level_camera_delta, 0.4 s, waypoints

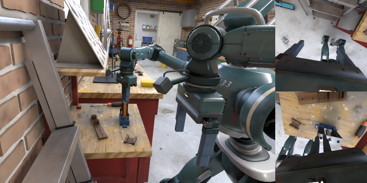R -39 301 785, 0 100 0, -57 0 82, 13. L 128 217 329, 0 100 0, -13 0 99, 110. Base. Camera 444, 2 32 95, 100 -6 0

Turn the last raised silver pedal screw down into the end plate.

R500500500500562500489 L500500500 B500500500
